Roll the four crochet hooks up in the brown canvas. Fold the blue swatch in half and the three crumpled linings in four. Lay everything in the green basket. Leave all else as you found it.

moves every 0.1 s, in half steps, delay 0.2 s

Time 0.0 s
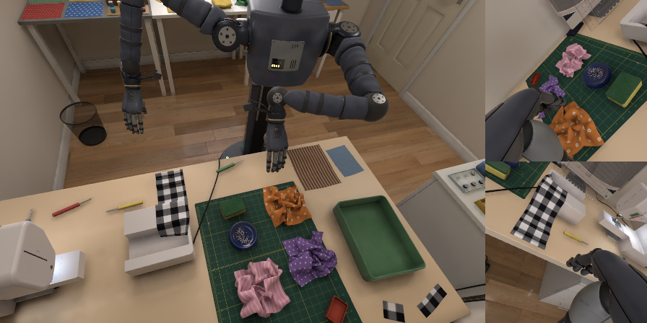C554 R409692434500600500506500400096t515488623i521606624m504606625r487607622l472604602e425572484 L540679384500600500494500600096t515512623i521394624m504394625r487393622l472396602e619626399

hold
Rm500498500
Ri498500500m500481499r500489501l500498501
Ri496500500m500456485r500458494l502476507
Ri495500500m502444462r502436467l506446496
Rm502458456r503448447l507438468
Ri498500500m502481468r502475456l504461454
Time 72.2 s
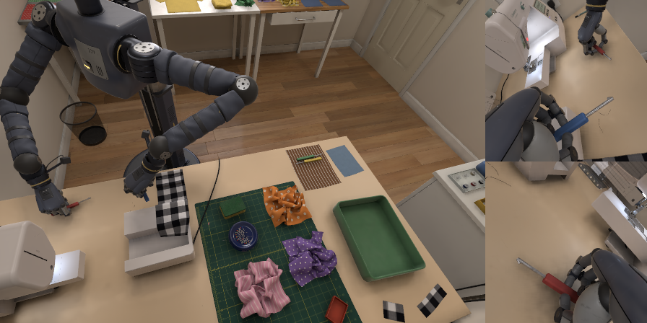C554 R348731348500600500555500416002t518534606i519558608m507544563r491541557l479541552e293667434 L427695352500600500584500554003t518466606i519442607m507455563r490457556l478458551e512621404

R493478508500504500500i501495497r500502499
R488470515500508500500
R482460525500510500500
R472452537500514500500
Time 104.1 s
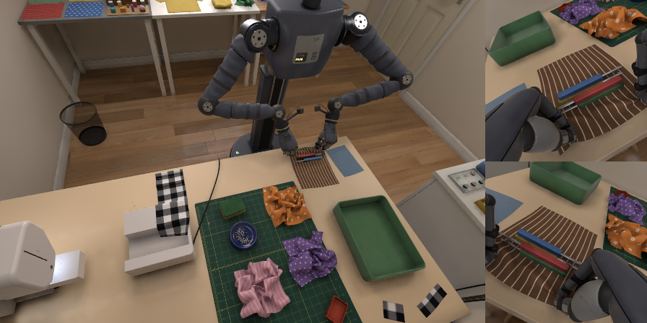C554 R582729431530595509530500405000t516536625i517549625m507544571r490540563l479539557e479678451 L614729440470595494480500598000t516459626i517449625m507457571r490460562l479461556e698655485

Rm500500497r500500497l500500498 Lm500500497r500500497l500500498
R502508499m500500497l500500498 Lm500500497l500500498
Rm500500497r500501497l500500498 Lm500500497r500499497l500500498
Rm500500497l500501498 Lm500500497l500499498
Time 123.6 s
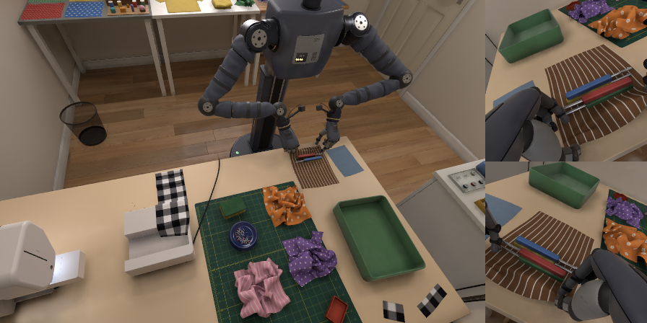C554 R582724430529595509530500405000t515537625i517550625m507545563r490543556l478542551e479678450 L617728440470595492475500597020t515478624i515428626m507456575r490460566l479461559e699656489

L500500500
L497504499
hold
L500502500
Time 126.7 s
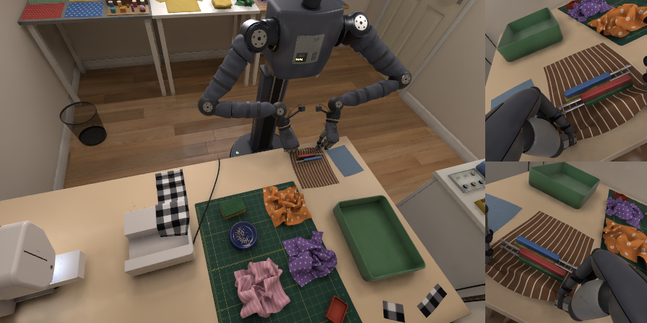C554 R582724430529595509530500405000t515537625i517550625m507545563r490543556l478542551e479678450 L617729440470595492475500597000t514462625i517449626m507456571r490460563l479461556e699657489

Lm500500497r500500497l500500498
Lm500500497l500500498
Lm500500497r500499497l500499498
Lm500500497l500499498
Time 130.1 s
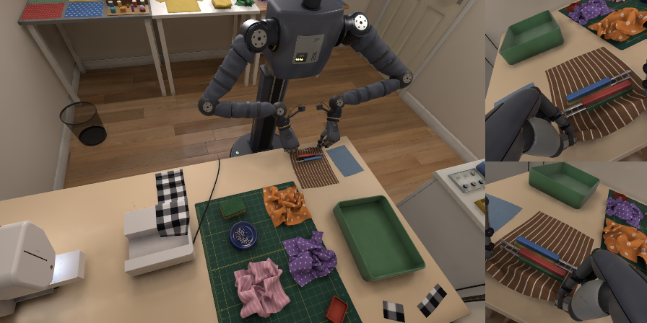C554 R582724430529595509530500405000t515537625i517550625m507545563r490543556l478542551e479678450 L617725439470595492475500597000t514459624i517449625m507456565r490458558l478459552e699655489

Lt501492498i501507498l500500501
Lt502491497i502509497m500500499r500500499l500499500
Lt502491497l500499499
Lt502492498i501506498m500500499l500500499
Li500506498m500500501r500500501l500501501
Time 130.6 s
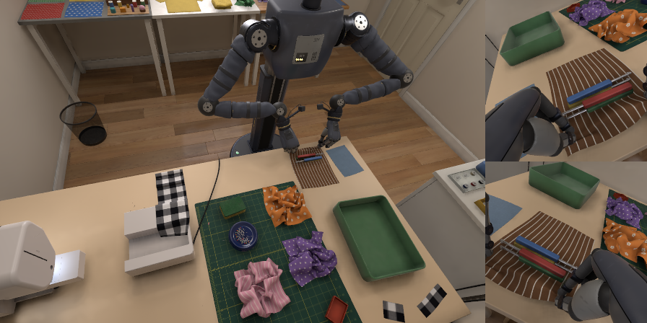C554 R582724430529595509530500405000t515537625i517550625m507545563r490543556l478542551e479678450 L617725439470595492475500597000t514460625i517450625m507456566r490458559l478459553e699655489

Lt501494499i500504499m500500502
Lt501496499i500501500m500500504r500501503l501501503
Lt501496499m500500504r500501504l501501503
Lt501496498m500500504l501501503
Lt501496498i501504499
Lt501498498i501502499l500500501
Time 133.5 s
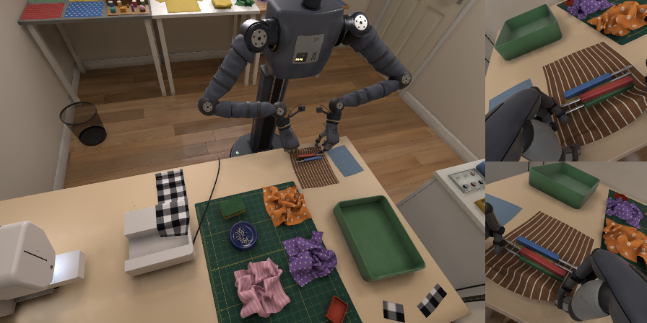C554 R582724430529595509530500405000t515537625i517550625m507545563r490543556l478542551e479678450 L617729439470595494475498597020t515477624i515429625m507456574r490460566l479461559e699657489

hold
hold
Li500499500
hold
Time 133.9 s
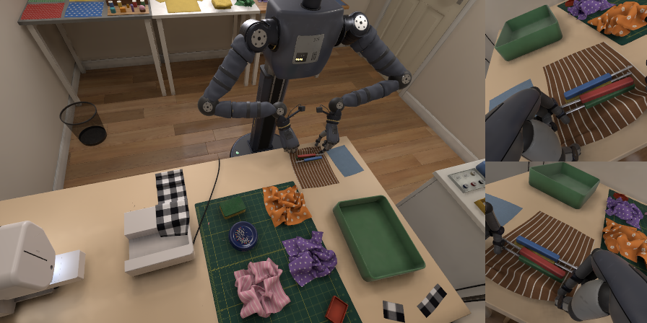C554 R582724430529595509530500405000t515537625i517550625m507545563r490543556l478542551e479678450 L617729439470595494474498597019t515477624i515430626m507456574r490460566l479461559e699657489

L499506503
hold
L499506503i500499500
hold
L499508503
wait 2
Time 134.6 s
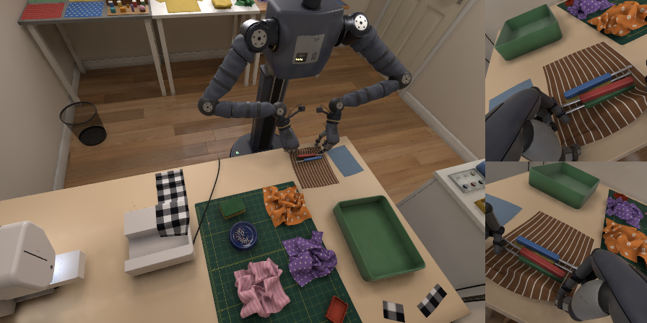C554 R582724430529595509530500405000t515537625i517550625m507545563r490543556l478542551e479678450 L617729439470595494475498597020t515477624i515430625m507456574r490460566l479461559e699657489

Li499499501
Lt501495500i500503501
hold
Lt500495500i500505500
Lt500496500i500507500
L498506505t500496500
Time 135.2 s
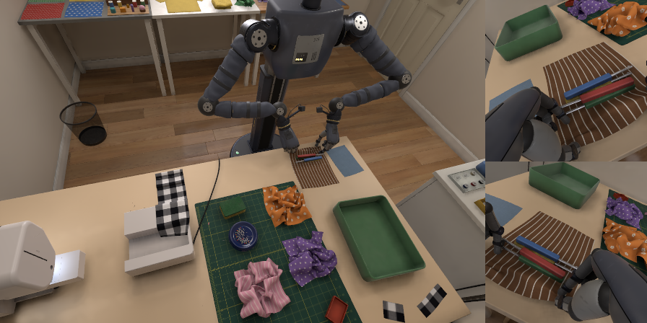C554 R582724430529595509530500405000t515537625i517550625m507545563r490543556l478542551e479678450 L617729439470595494474498597015t515473624i515431626m507456574r490460566l479461559e699657489

L498508505t500496500i500508499
L498508505t500496500i501509499
Lt500496500i501509499
Lt500496500
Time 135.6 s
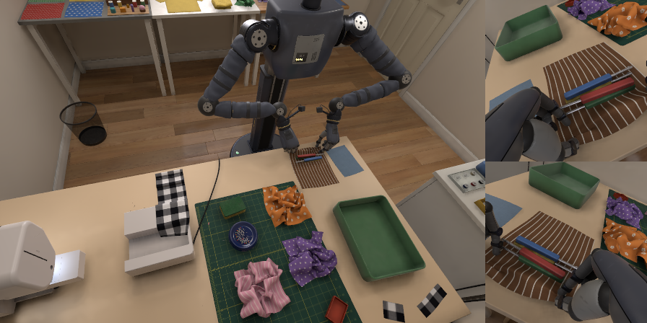C554 R582725430529595509530500405000t515537625i517550625m507545563r490543556l478542551e479678450 L617729439470595494475498597008t515469624i515435626m507456574r490460566l479461559e699657489

L498508505t500496500i501507500
Lt500496500i501507500
Lt500495500i501507500
Lt499495500i501510498
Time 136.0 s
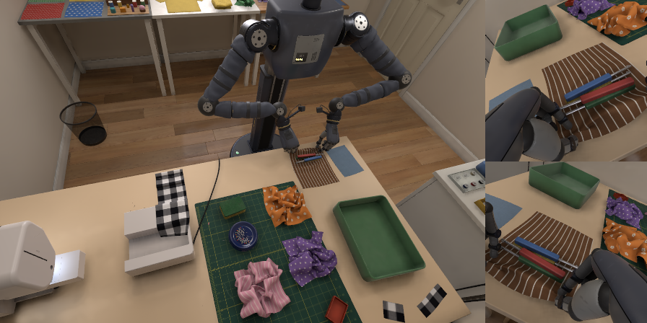C554 R582724430529595509530500405000t515537625i517550625m507545563r490543556l478542551e479678450 L617729439470595494475498597001t516465625i516441627m507456574r490460566l479461559e699657489

Lt499495500i501510498
Lt500495500i501509498
Lt500497499i501506498
Lt500493497i501511496m500500499r500500499l500500499
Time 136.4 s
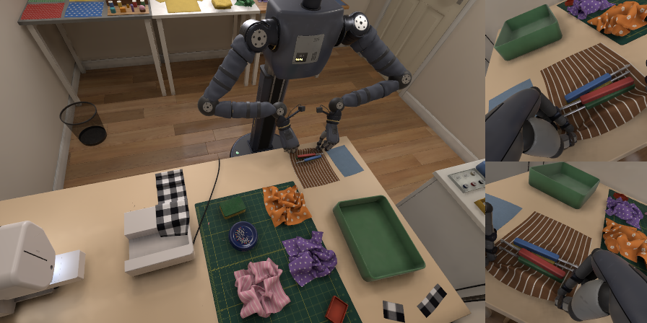C554 R582724430529595509530500405000t515537625i517550625m507545563r490543556l478542551e479678450 L617729439469595495475497597000t515460625i516446626m507456574r490460566l479461559e699657489

Lt501489496i503515495m500500497r500500497l500500497
Lt501487495i503515494l501500497
Lm500500497r500500497
Li501515494m500500497r500500497l501499498
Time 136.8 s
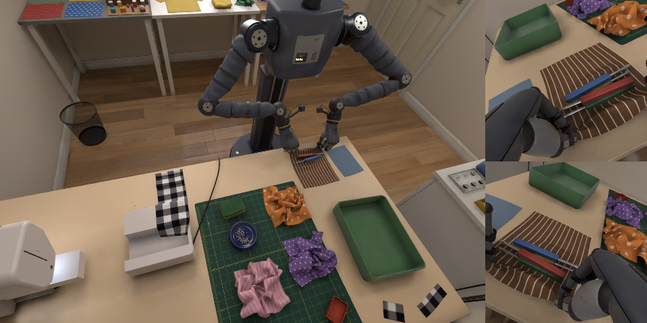C554 R582724430529595509530500405000t515537625i517550625m507545563r490543556l478542551e479678450 L617729439469595495475497597000t516461625i517448626m507456572r490460564l479461557e699657489

Lm500500497l500500498
Lm500500497r500500497l500500498
L501508502m500500497r500500497l500500498
Lm500500497l500499498
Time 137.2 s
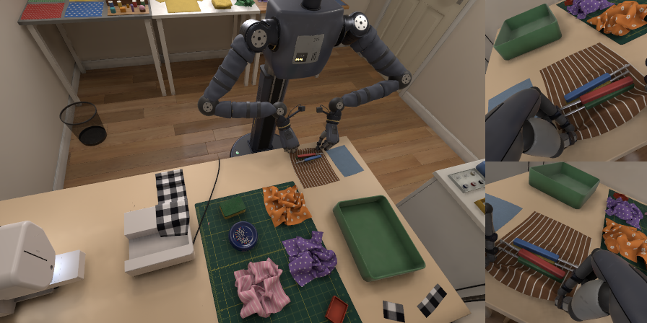C554 R582724430529595509530500405000t515537625i517550625m507545563r490543556l478542551e479678450 L617729439469595495475497597000t516460624i517446626m507456569r490460561l479461555e699657489

Lm500500497r500499498l500499498
Lm500500497
L501510502r499499498l500499499
Lm500499498r499499499l500499499
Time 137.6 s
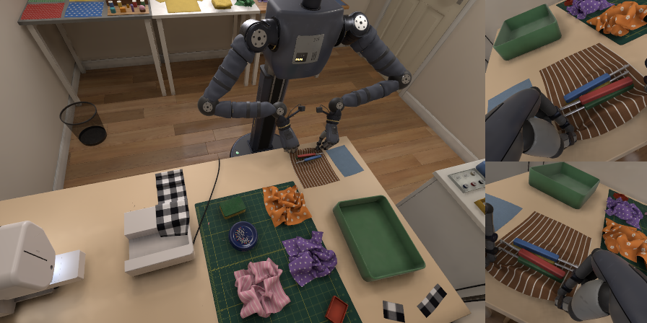C554 R582724430529595509530500405000t515537625i517550625m507545563r490543556l478542551e479678450 L617729439469595495475497597000t515460624i516447626m507456565r491460558l479460552e699657489

L502508504
Lr500498499l500499499
hold
hold
L501510502
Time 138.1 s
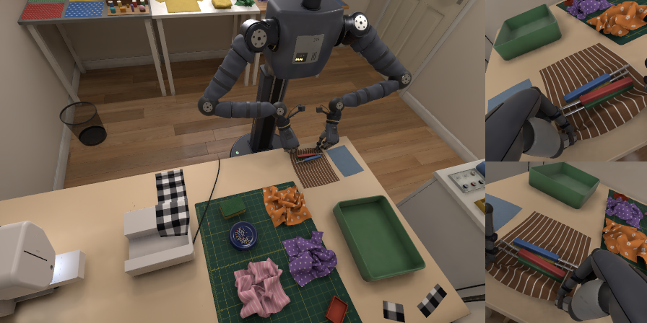C554 R582724430529595509530500405000t515537625i517550625m507545563r490543556l478542551e479678450 L617729439469595495475497597000t515460624i516447626m507455563r490458556l478458551e699657489

hold
hold
L502508504
hold
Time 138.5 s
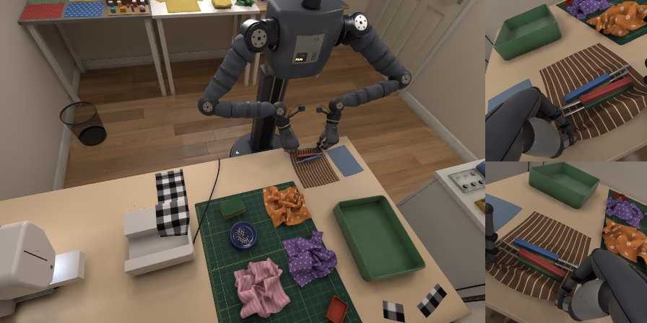C554 R582724430529595509530500405000t515537625i517550625m507545563r490543556l478542551e479678450 L617729439469595495475497597000t515460624i516447626m507455563r490457556l478458551e698657489

hold
hold
hold
L501510502
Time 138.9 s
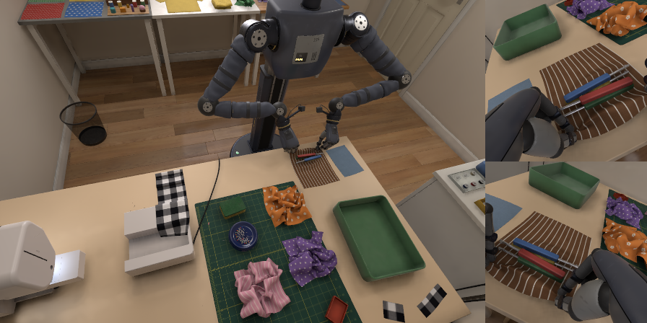C554 R582724430529595509530500405000t515537625i517550625m507545563r490543556l478542551e479678450 L617729439469595495475497597000t515460624i516447626m507455563r490457556l478458551e699657489

hold
hold
L502508504
hold
hold
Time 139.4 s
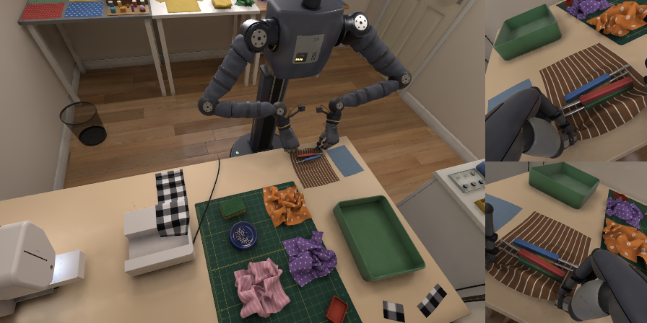C554 R582724430529595509530500405000t515537625i517550625m507545563r490543556l478542551e479678450 L617729439469595495475497597000t515460624i516447626m507455563r490457556l478458551e699657489

hold
hold
hold
hold
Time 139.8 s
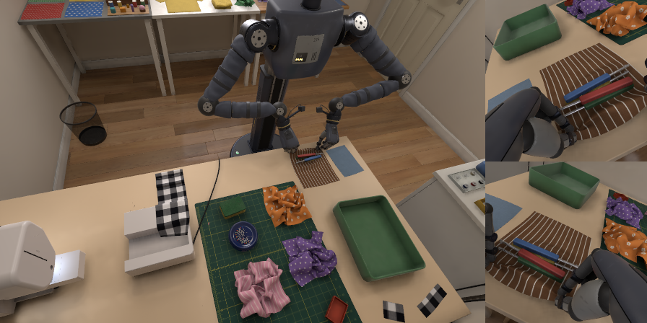C554 R582724430529595509530500405000t515537625i517550625m507545563r490543556l478542551e479678450 L617729439469595495475497597000t515460624i516447626m507455563r490457556l478458551e699657489

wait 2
L501506502
L501502502t501483494i503520492
L501496502t502481493i504521491
L500490500t501481493
L499484498t500486495i501516494
L499484498t501491497i502512496
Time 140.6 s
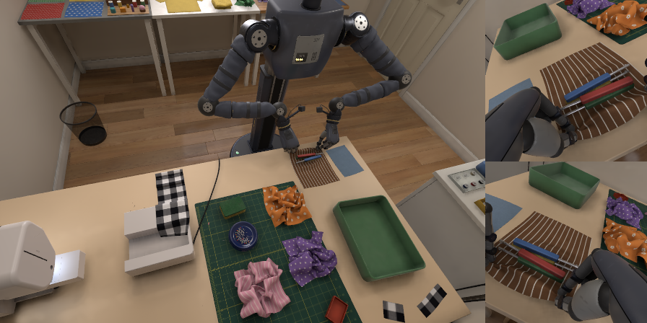C554 R582724430529595509530500405000t515537625i517550625m507545563r490543556l478542551e479678450 L617728439469595495475497597000t515460625i516447626m507455562r490457556l478458551e699656489

L499486498
L502490499m500500501
Ll500500501
L500500500
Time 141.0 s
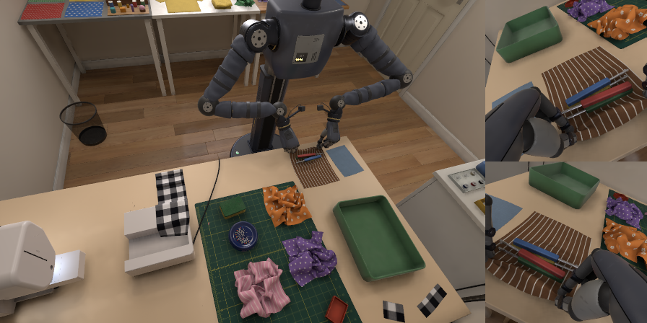C554 R582724430529595509530500405000t515537625i517550625m507545563r490543556l478542551e479678450 L617725439469595495475497597000t515461625i516447626m507455562r490457556l478458551e699656489

hold
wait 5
R501498497503500501500 L499498498503500501500
R500496496505500502500 L500496496505502502500
R503496492508500503500 L503494492507502501500
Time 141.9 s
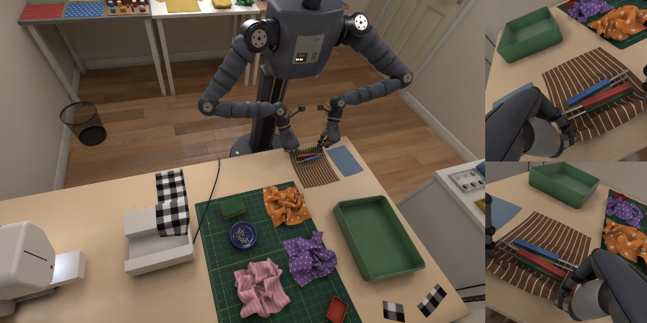C554 R582724430529595510530500405000t515537625i517550625m507545563r490543556l478542551e479678449 L617725439469595495475496597000t515461625i516447626m507455563r490457556l478458552e699655488

R503496489511502503500 L505494488510502502500
R503494485513502504500 L504492487513504504500
R502492483516502505500 L505490484516504505500
R504492482518502504500 L506492481516502505500
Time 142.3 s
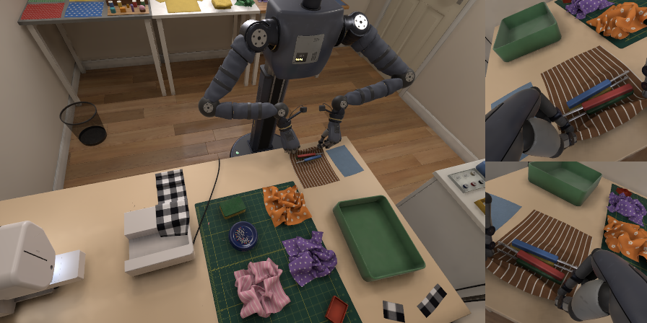C554 R583724428528595516529507405000t515537625i517550625m507545563r490543556l478542551e481677446 L617724437468595502476490597000t515461625i516447626m507455563r490457556l478458552e700652486

R504494482519500506500 L506494481516502505500e500472475
R505494479519500506500 L504496482518502504500
R505496479518500504500 L503496480518500504500
R505496479518500504500 L506496481516500505500
